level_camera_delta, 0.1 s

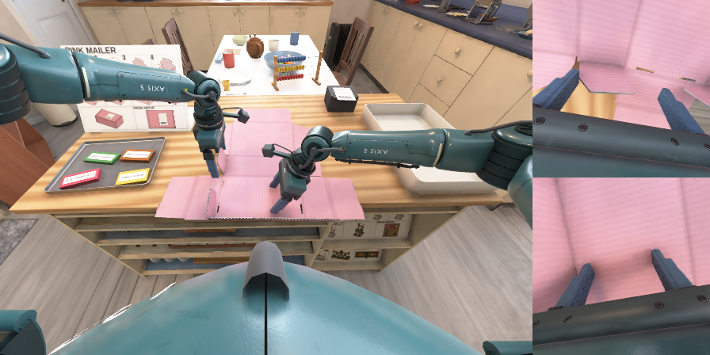R 23 456 339, -42 91 0, 0 0 100, 80. L -142 401 436, -1 100 1, -2 1 -100, 110. Base. Head 0 48. Camera 1274, 0 74 67, 100 0 0

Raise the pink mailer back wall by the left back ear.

R499516501499501499501 L499492481497500500500 B500500500
